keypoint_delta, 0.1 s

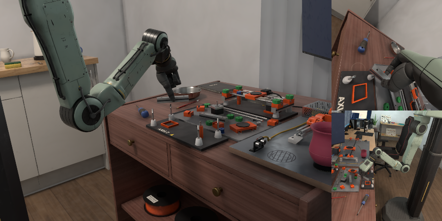R 6 297 1149, 26 96 1, 4 -2 100, 5, tips 19 39 148, 21 71 150, 8 54 76, -13 51 68. Base. Camera 412, -2 30 96, 100 6 0

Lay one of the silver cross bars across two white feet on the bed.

R483501487502500520491500510t503521492i503480492m500499501r500500501 B500500500
